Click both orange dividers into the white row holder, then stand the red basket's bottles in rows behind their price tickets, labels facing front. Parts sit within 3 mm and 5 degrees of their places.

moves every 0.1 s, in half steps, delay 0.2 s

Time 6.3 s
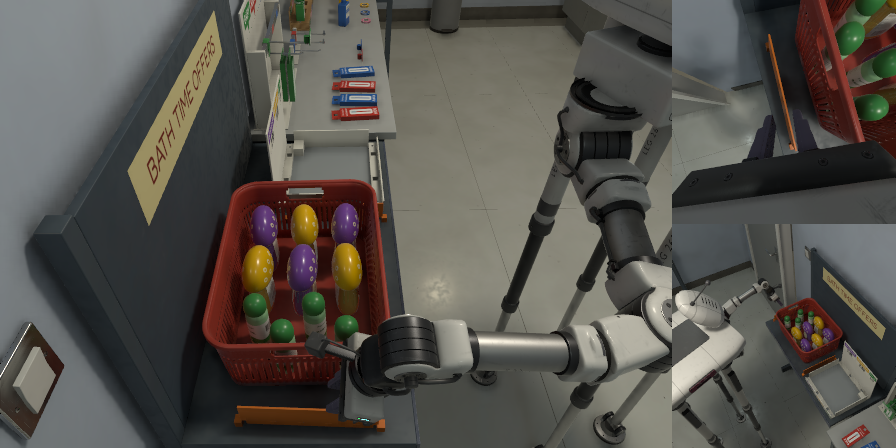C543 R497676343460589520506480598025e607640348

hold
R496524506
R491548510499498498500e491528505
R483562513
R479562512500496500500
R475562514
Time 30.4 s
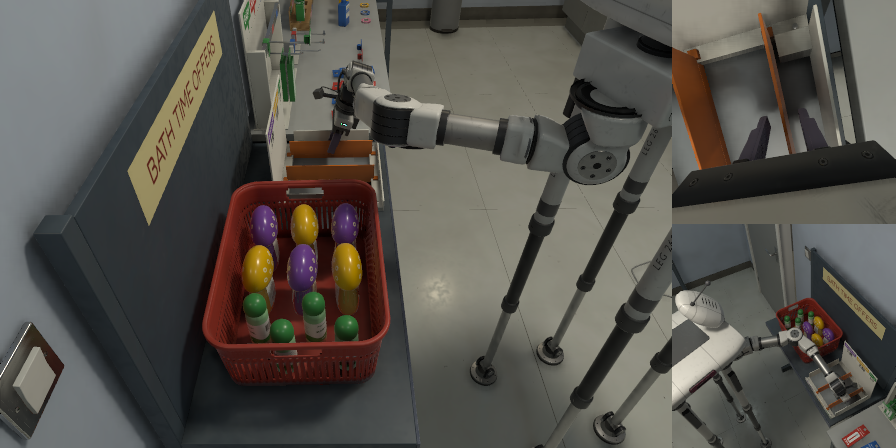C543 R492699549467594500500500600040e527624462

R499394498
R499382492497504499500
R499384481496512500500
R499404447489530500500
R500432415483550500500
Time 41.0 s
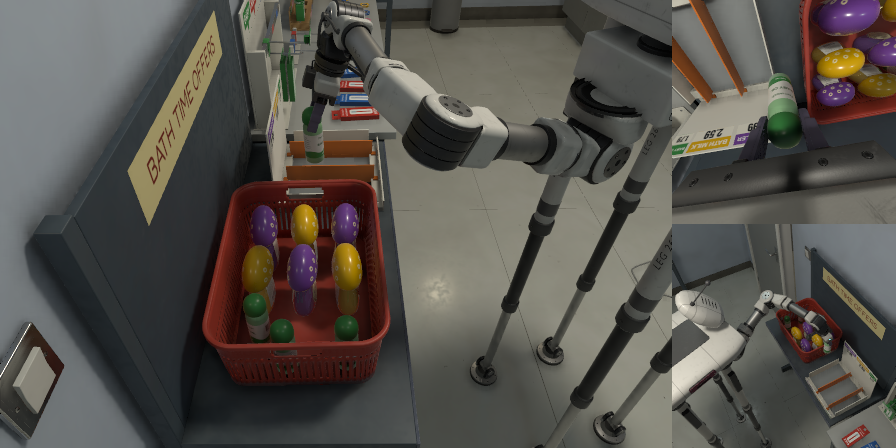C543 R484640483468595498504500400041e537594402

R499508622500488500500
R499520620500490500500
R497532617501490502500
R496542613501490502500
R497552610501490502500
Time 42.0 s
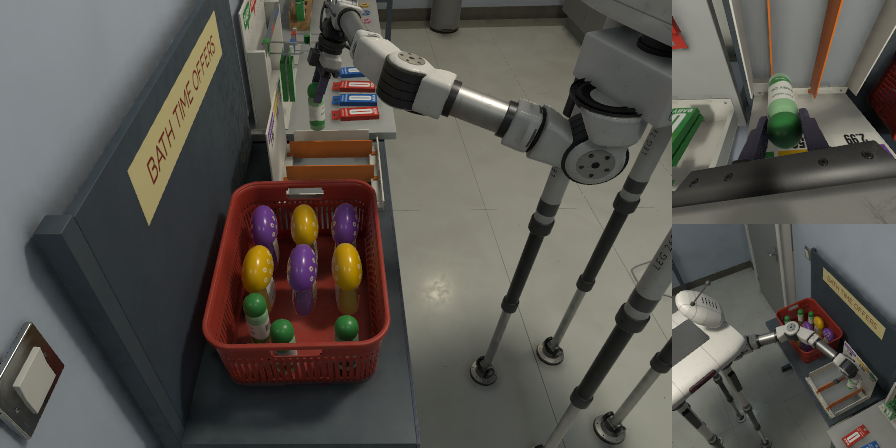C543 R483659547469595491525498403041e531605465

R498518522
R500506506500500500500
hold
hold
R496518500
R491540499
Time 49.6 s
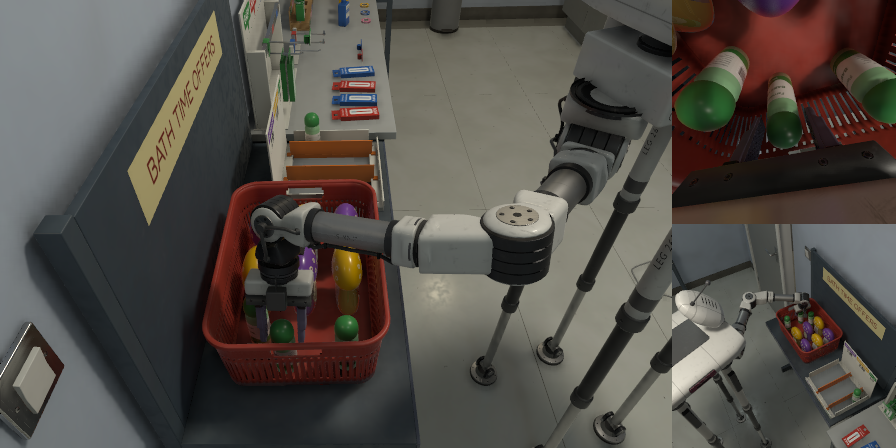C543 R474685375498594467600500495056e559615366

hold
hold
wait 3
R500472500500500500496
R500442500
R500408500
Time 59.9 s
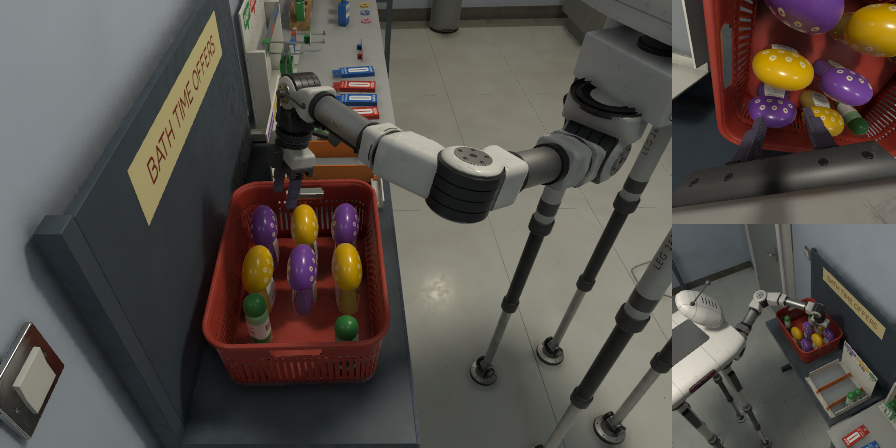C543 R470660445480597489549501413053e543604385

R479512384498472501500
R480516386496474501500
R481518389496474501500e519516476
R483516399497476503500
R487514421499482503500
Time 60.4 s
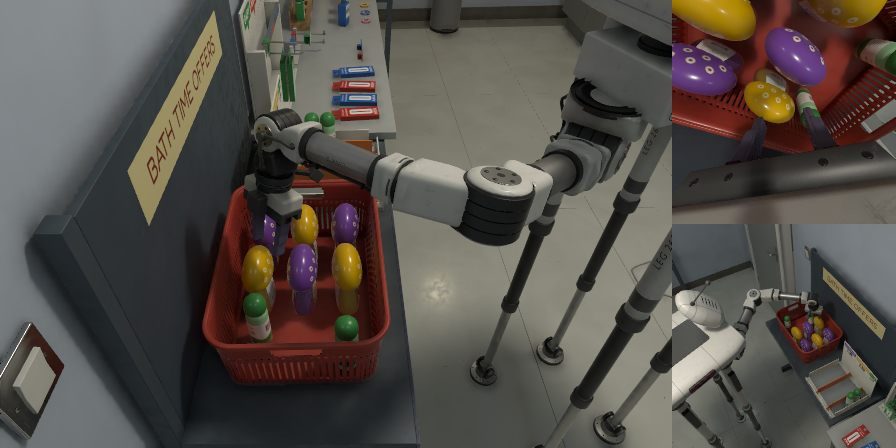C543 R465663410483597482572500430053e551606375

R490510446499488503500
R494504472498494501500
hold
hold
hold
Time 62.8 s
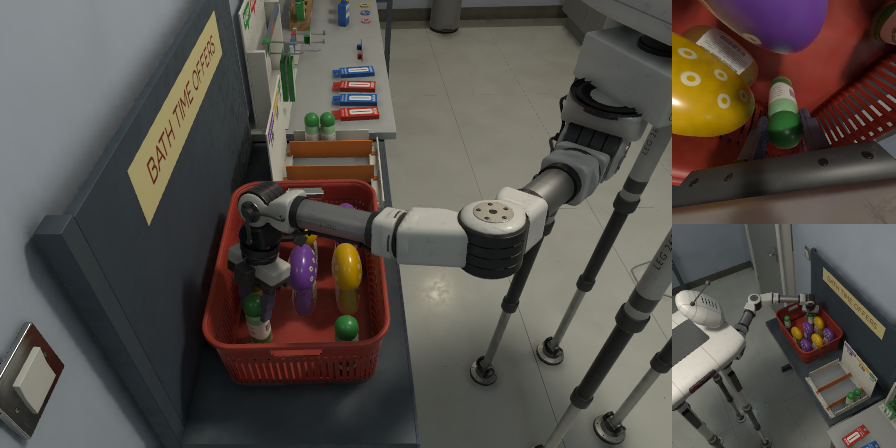C543 R459685390484596479580500440042e552618371

hold
R500474500500500500496
R500444500
R500414500
R498396501
R499384503500498500500
R501382508500496500500
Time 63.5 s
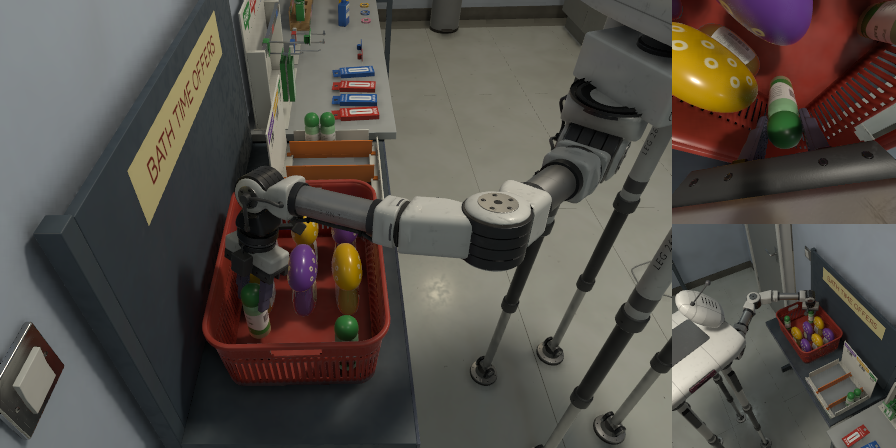C543 R459675390484597479580500440042e553613372

R508390527503488501500
R515402552507478502500
R524432581509464501500
R528462603511454502500
R532486612511450502500e475490531
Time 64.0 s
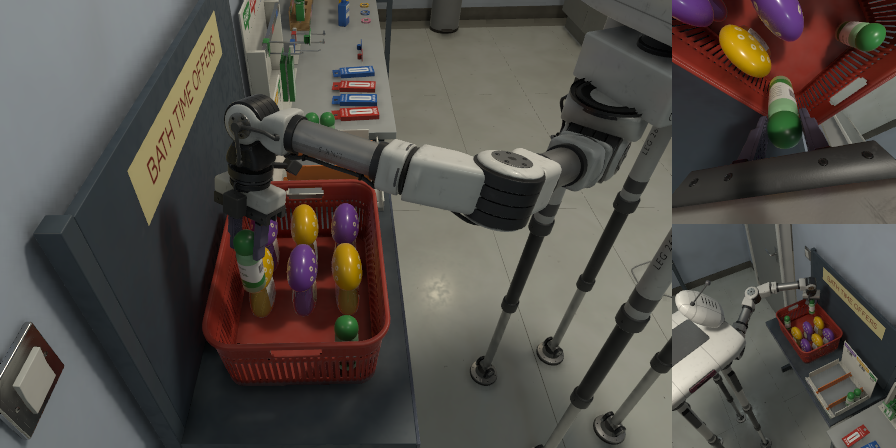C543 R461645396486597480585502447042e553598376

R533496616513450499500e473498532
R534502618513448499500
R533500616511446500500
R533500616510448498500
R533500616510448498500
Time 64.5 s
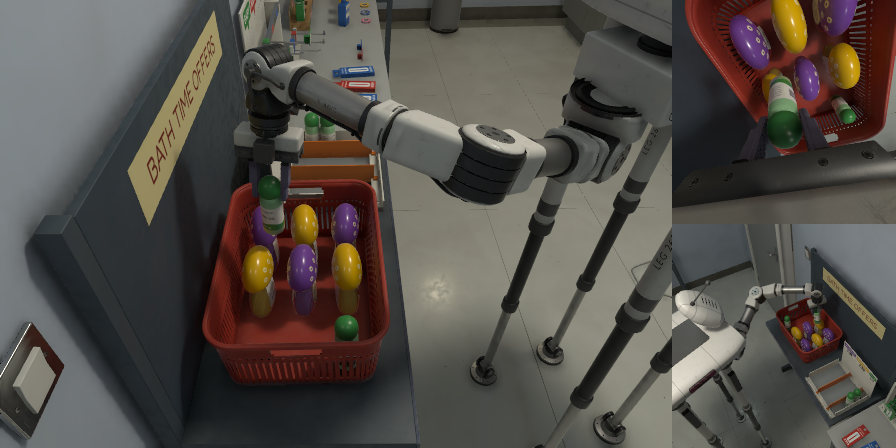C543 R469640426493599485599506490042e547595385

R533500616507446497500
R533500616507446497500
R533500616507446497500
R533500616507448495500
R533498616504448494500
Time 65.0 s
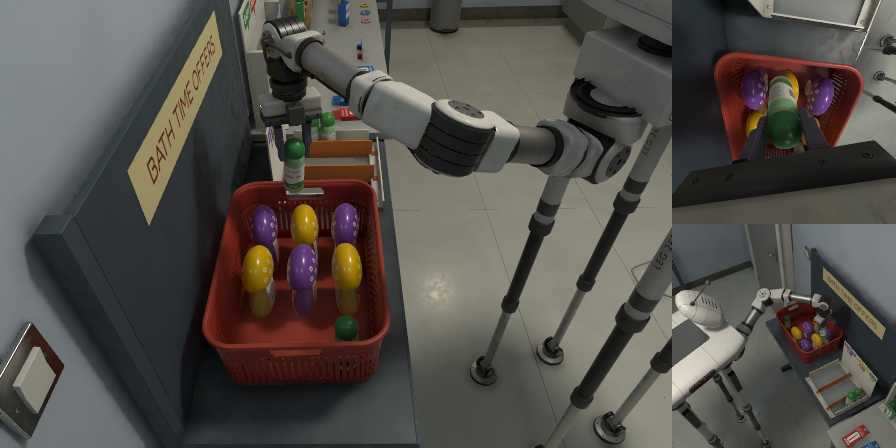C543 R478640457501600491592503538042e539593398

R534500618504446494500
R533500616502446495500
R533500616502448495500
R533500616502448495500
R533506616502446493500
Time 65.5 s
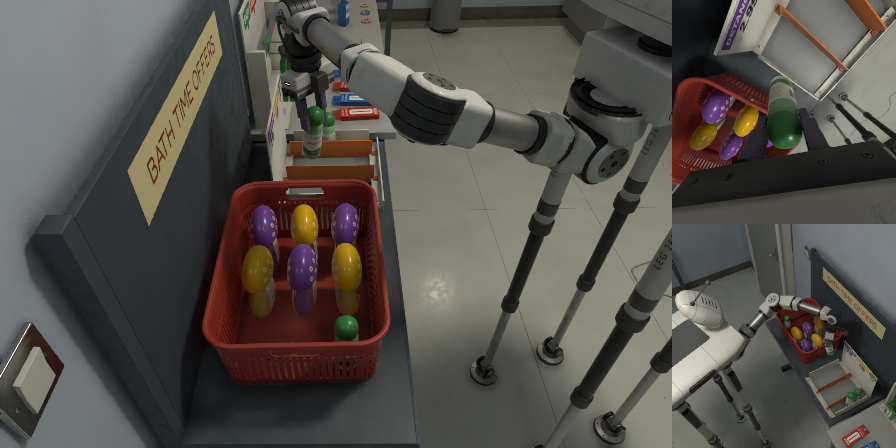C543 R486641485508600496567497574042e533591417

R533514614501448491500
R532522612499448492500
R531532610499450492500
R532544608498452490500
R531554604498454490500
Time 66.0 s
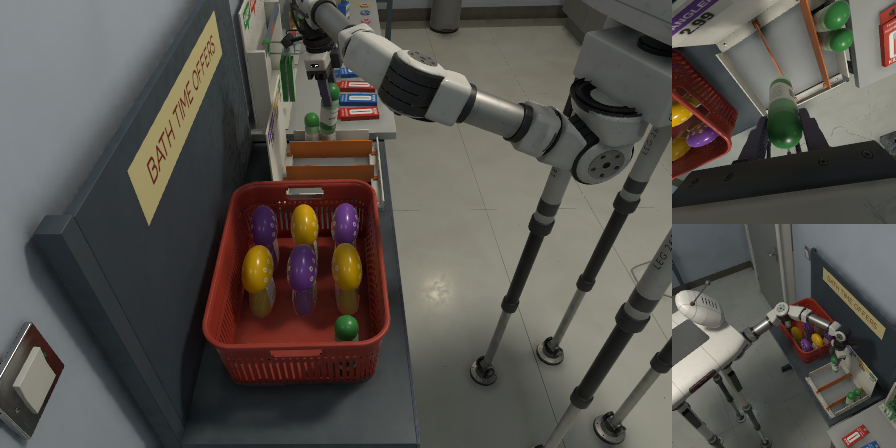C543 R494643516516599502524494597042e530593439

R529560598496456491500
R526560591497458493500
R524558581497464493500
R517546562498472494500
R513532544499480496500
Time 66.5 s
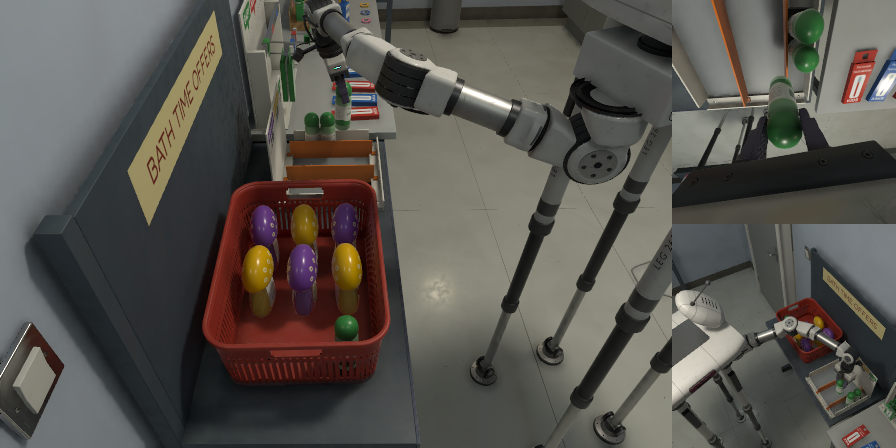C543 R502656544523597507481497598042e530602461

R507516523499490498500
hold
hold
hold
hold
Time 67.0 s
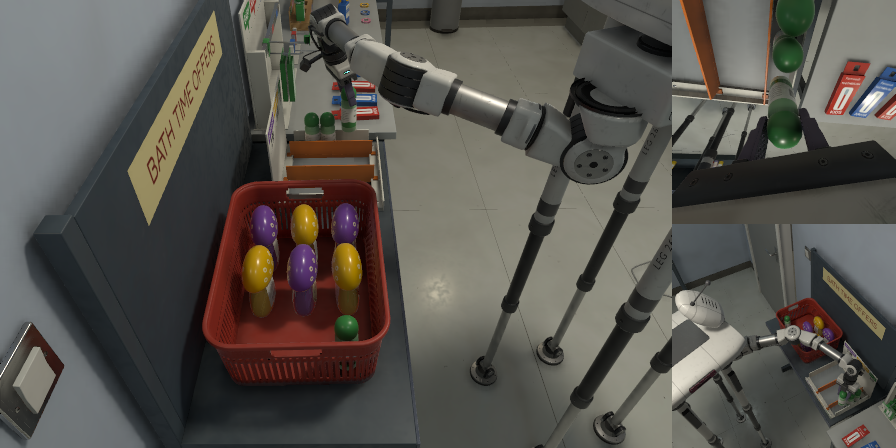C543 R506666557525596510462500593042e532607471

R496518500
R491540499
R489556500
R487560499
R487558499
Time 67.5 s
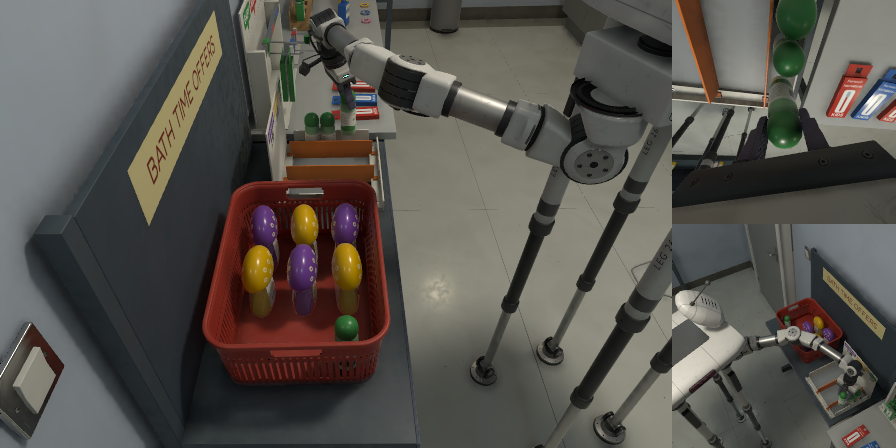C543 R505668556525596510463500593042e532610471

R487550501
R491540499
R494528500
R496514501
hold
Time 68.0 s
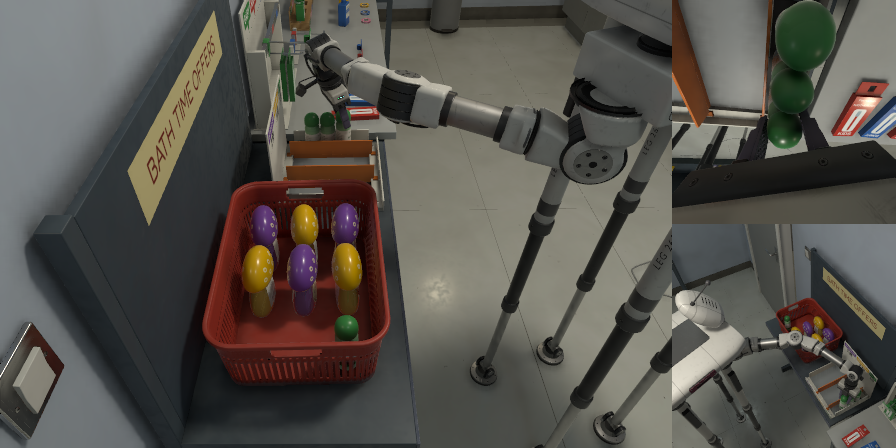C543 R502684556525596510463500593042e532617472

hold
R500502500500500500511
hold
hold
hold
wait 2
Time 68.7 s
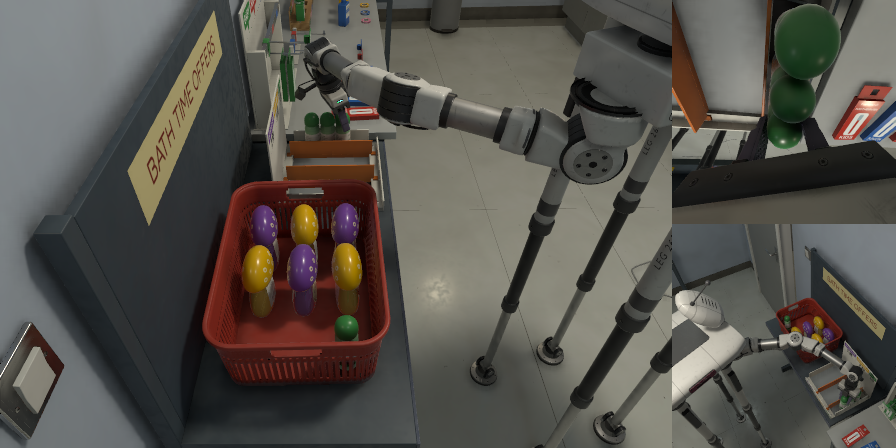C543 R502686556525596510463500593044e532619473

hold
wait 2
R500474500
R500446500
R500420500
R500410496
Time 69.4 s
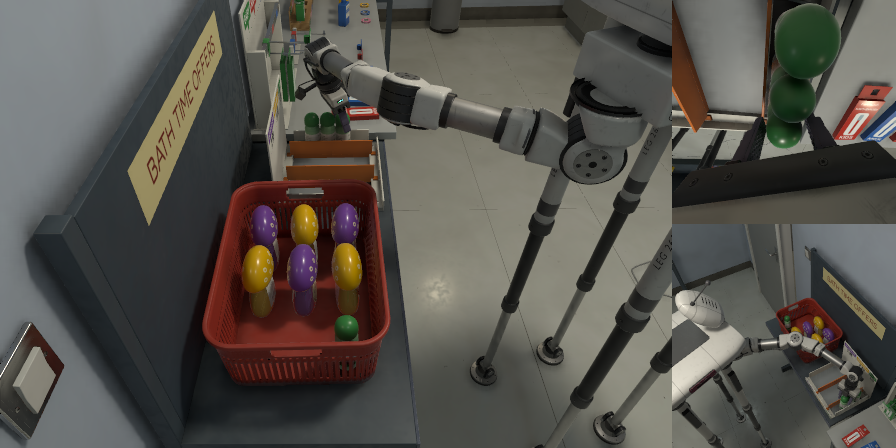C543 R502684556525596510463500593053e532618473

R500410472498498501500
R499422442497498503500
R500454410498498505500
R501484390496496506500
R499500380494496507500
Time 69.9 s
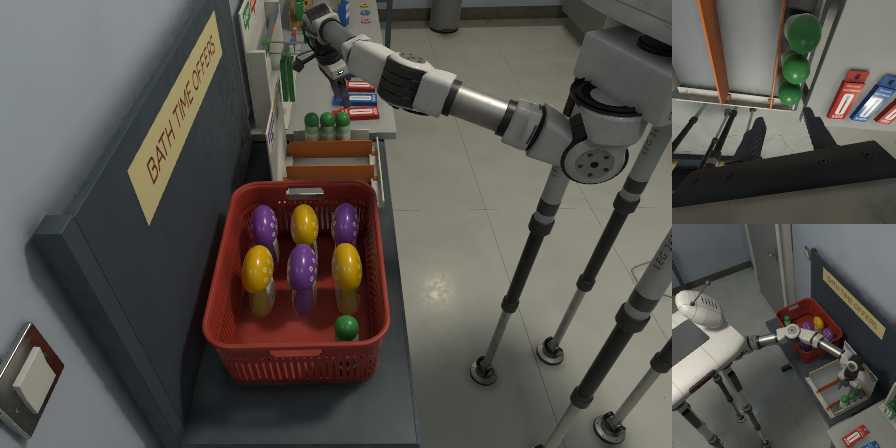C543 R501662550523597509462501592053e531605466

R501502380494496507500
R503502379496496506500e502482382
R501500380496496506500e508492386
R499502380496496506500e512500391
R502502382494498507500e516510391
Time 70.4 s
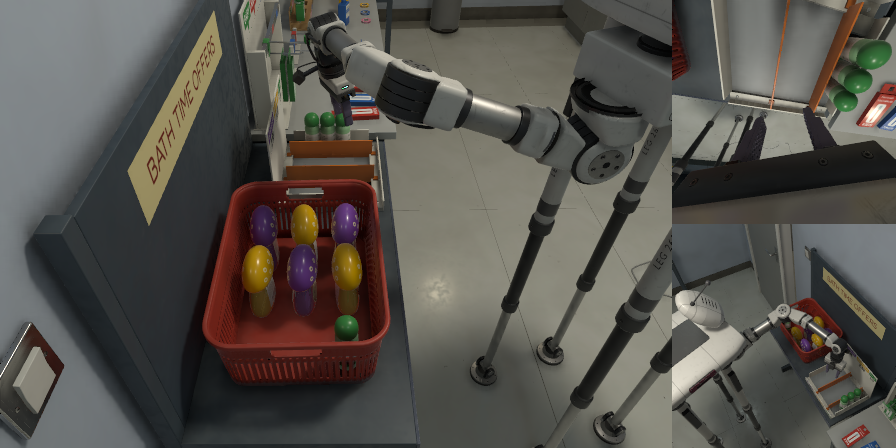C543 R502660520516598506458501591053e529596434

R502500382494498507500e525506396
R499500380494496507500
R499500380494496507500
R502500382496496506500e542514403
R502500382496496506500e545526404
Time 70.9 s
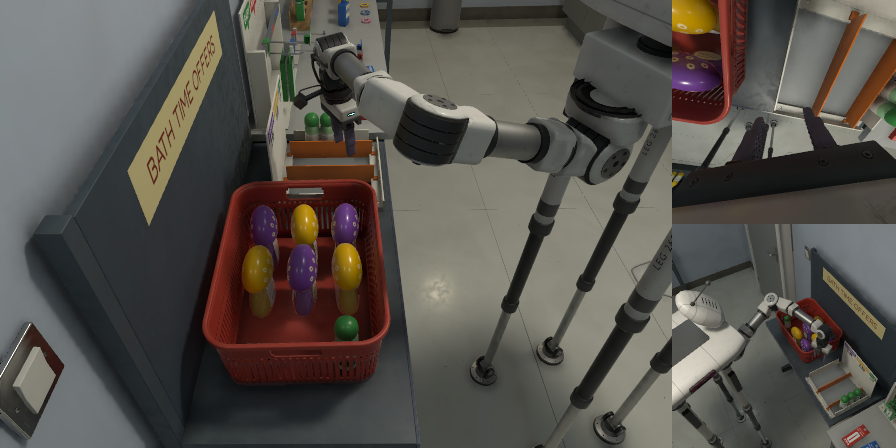C543 R502660488509600503455502589053e535596405

R499502380496496506500e554512411
R502500382495496508500e565496417
R502500382495496508500
R501500380494496507500
R499502380496496506500
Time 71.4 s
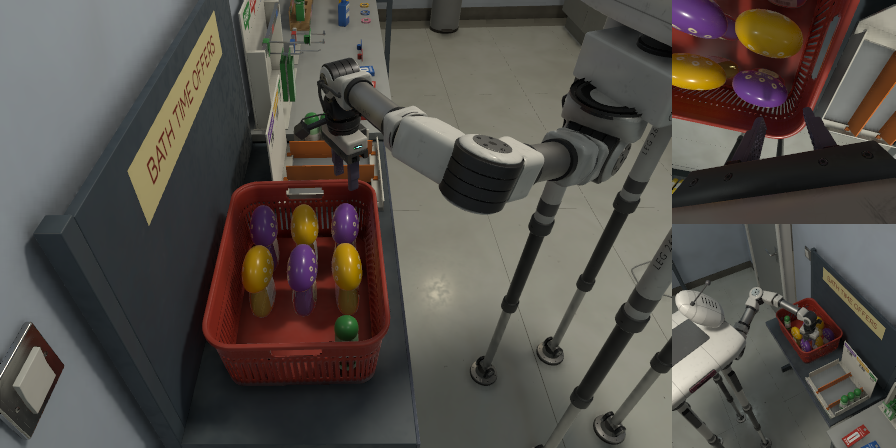C543 R503659456502600499452501588053e549598380

R500502382497496508500
R502504382497496508500
R502506382495496508500
R502510382494496507500
R500512382496496506500
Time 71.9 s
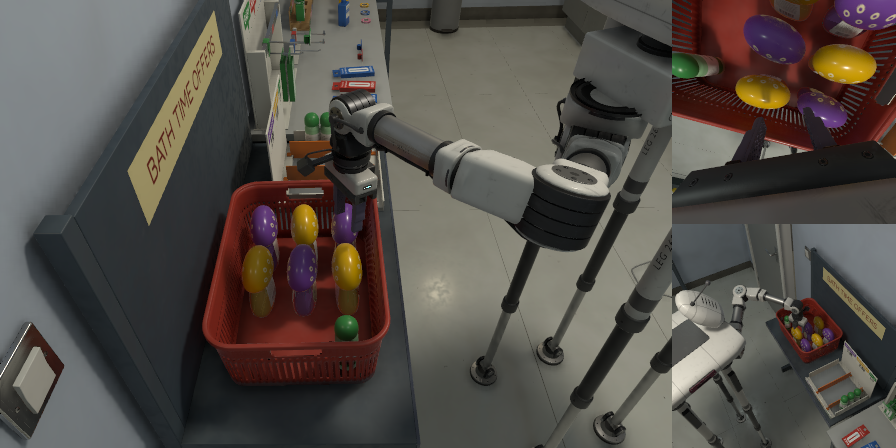C543 R503660427495600496449501586053e570598363

R500514382497496508500e568524465
R500516389497496508500
R502518399497498508500
R502514420496498506500
R500510444497498503500
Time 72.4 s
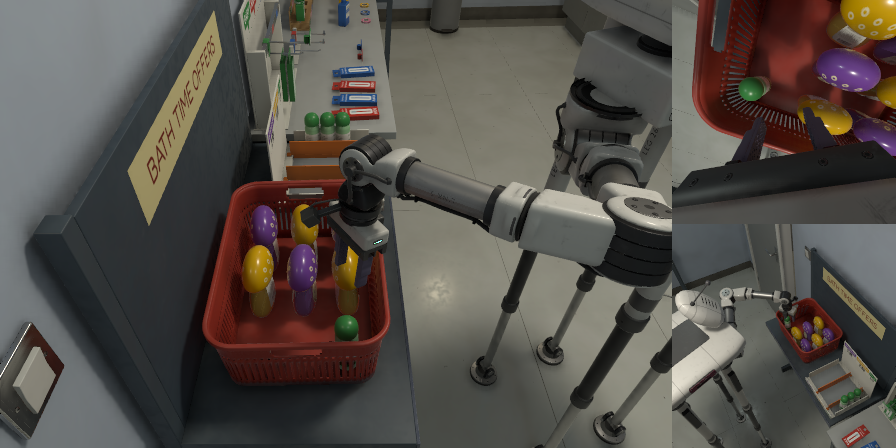C543 R504663392488599492445500584053e589602353

R500504472
hold
R500500500
hold
R498502501500500500503
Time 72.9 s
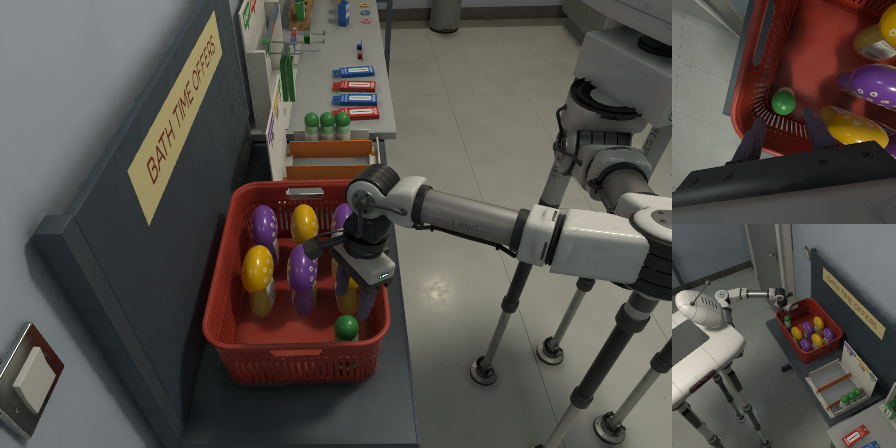C543 R504666380485598490444500583053e596604351

R497516499
R496534495
R493548494
R492554497
R494552496
R494548496
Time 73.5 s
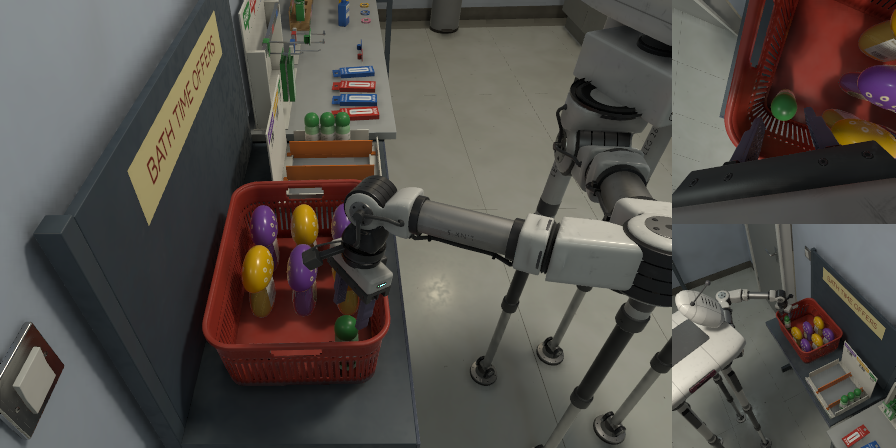C543 R504670379485598490444500583056e595607350

R494540496
R494530496
R497516497
hold
R500500500
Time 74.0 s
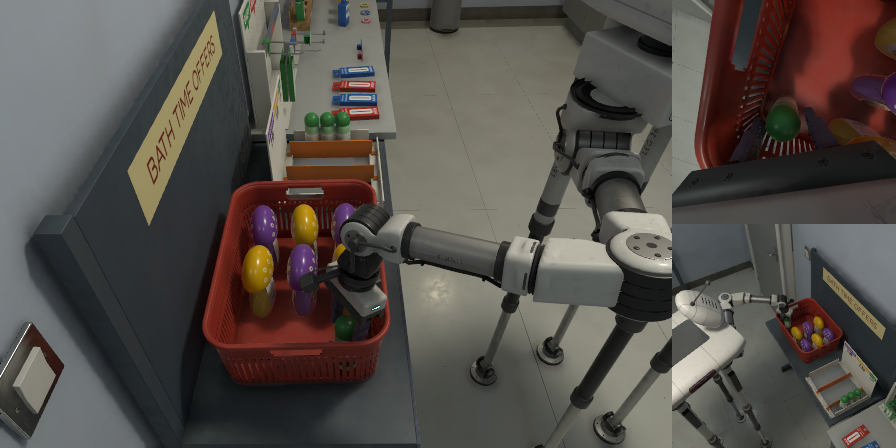C543 R502684378486598490444500583056e593613350

hold
R500500500500500500484
hold
hold
hold
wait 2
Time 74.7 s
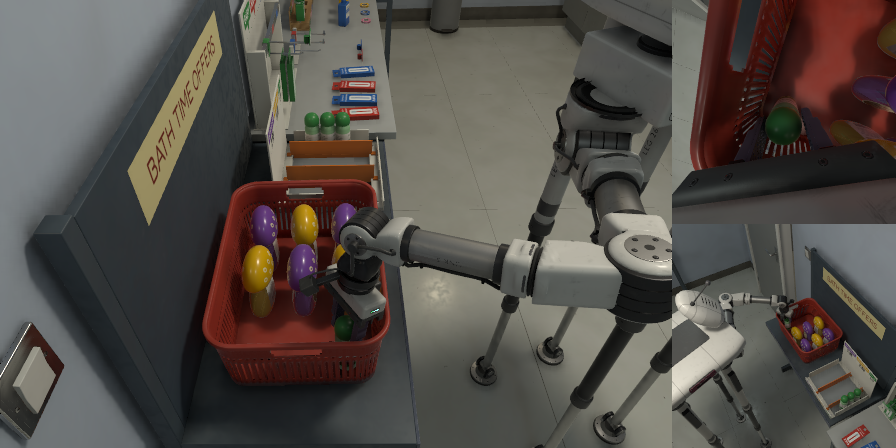C543 R501684378485598490444500583042e592614350

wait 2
R500472500500500500496
R500442500
R500412500
R500392500
R500380504
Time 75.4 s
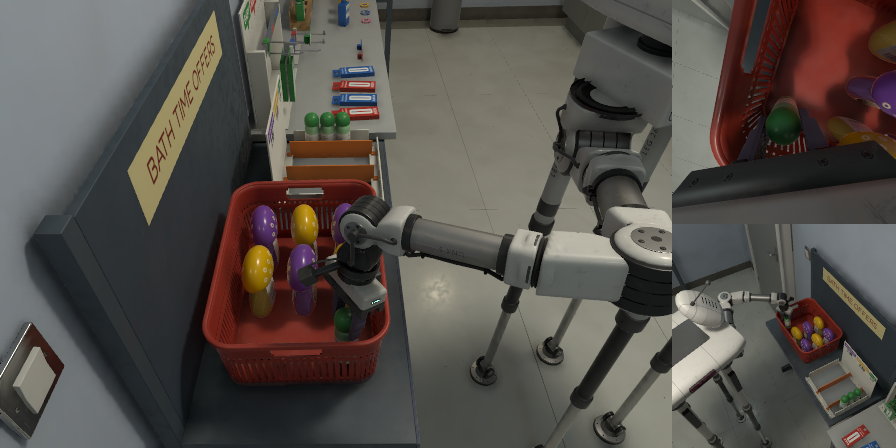C543 R501676378485598490444500583042e593611350

R501380513500504500500
R503390535499518496500
R507406564497534493500
R508438593495550491500
R509468612496560489500
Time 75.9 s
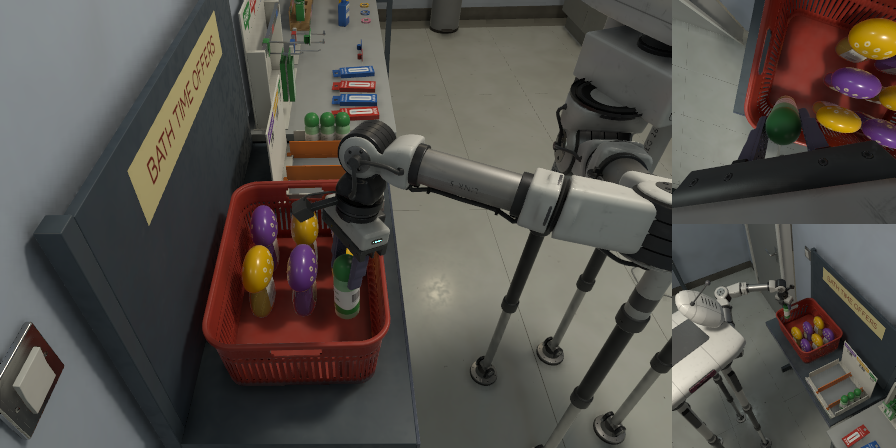C543 R502648381486599491449501586042e594596354

R510490621496564489500e439500521
R510498622498566488500
R511502624498566490500
R513502624498566490500
R513500624500566489500
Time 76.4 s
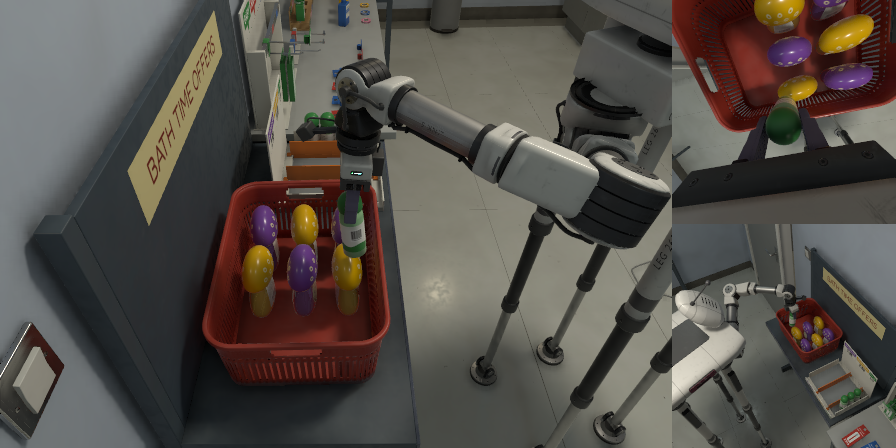C543 R504640413491599493507507599041e580592360

R511500624500566489500
R511500624501566491500
R513500624501566491500
R513500624503566492500
R511500624503566492500
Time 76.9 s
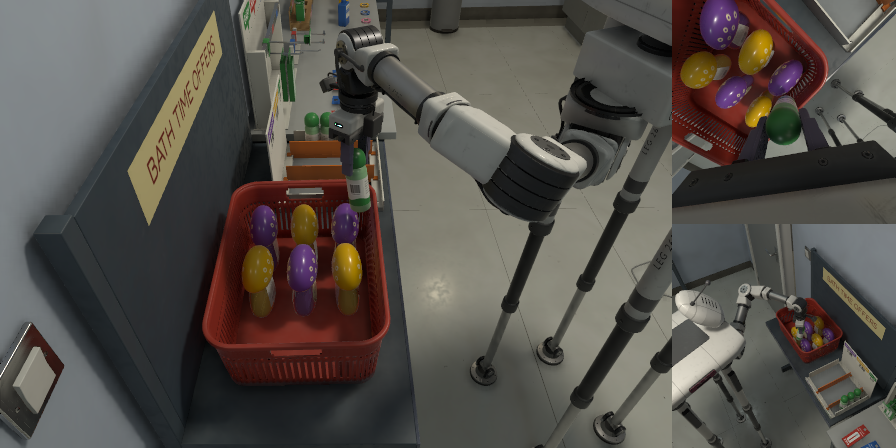C543 R507640447497600496564505576041e560592373

R511500624503566492500
R512500622505566492500
R512500622506566493500
R513500624507566495500
R511500624509566495500
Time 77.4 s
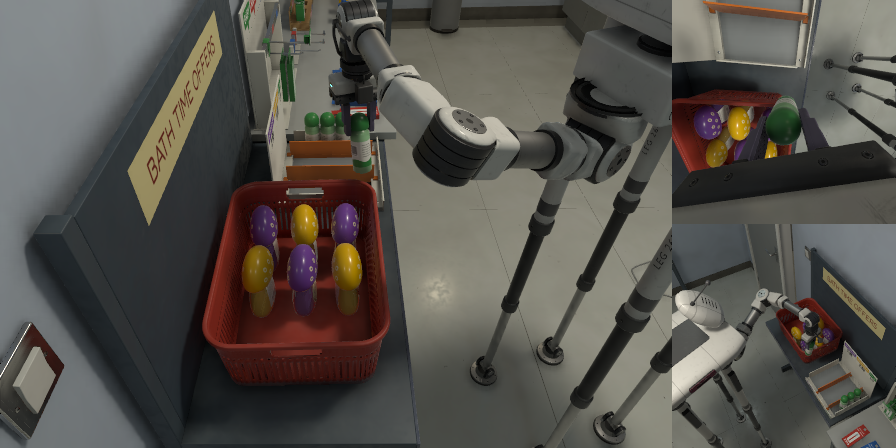C543 R510640480503600499597497524041e540595394

R510504622509564495500
R511514620509564495500
R511522620509564496500
R511532618510564498500
R510542616510562498500
